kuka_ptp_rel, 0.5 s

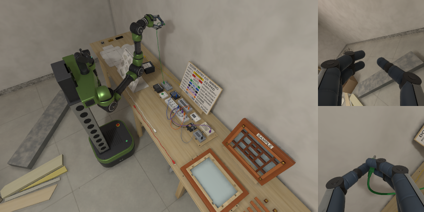R joints -23 96 81 -5 -76 148, 704 -26 688, 92 -6 -38, -35 -55 -76, 0, tips 0 -11 145, 12 -1 143, -12 11 147. L joints 80 23 126 -21 -102 73, 14 767 137, -77 59 -25, 55 42 -72, 22, tips 0 20 145, 12 -20 147, -12 -19 147. Torso joints 379. Base. Camera -29 -1162 1360, 33 52 -79, 85 -53 0

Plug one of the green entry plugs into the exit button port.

R: PTP_REL {A1 -0.51, A2 1.40, A3 -1.55, A4 -0.52, A5 0.14, A6 0.04}
L: GRIP(22.1)
